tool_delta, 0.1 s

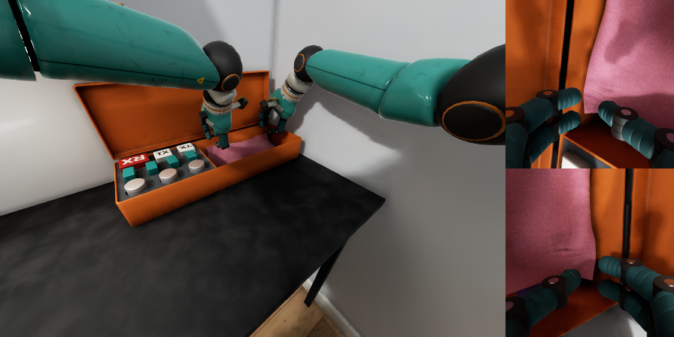R 49 217 557, -35 81 47, -48 -58 66, 15, tips 0 -16 145, 12 16 147, -12 15 147. L -109 211 451, -24 80 56, 53 59 -61, 15, tips 0 16 145, 12 -16 146, -12 -16 146. Base. Head -15 35. Camera 296, 0 57 82, 100 0 0

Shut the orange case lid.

R500496486502500500499t500499501i500501500m500500500 L502504486499500500499t500500500i500500500m500499500
